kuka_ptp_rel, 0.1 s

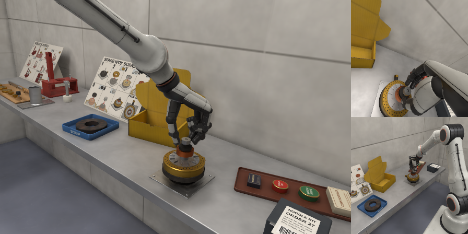R joints 37 24 100 5 22 -20, 619 -380 947, 0 -1 -100, 86 -51 1, 37, tips 21 38 176, 34 96 178, 9 96 178, -14 57 94, -31 55 85. Torso joints 509. Camera -5 -717 1285, 80 49 -36, 54 -84 7

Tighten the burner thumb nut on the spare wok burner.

PTP_REL {A1 0.96, A2 0.54, A3 -0.80, A4 5.99, A5 2.25, A6 -10.34}
GRIP(37.0)
